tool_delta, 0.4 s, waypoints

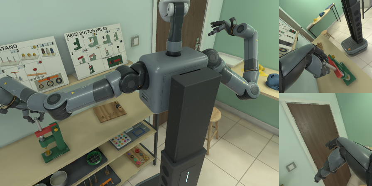R 473 309 1238, -76 42 49, 40 -29 87, 96, tips 17 -13 122, 29 106 123, 6 107 125, -18 107 121. L -561 651 744, 0 100 0, -83 0 -56, 18, tips 16 -29 123, 25 -66 125, 6 -62 123, -13 -41 59. Base. Camera 946, -1 54 84, 100 1 0

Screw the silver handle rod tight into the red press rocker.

R500500499 L500500500500500465503t500503500i500500500m500497501r500502507 B500500500
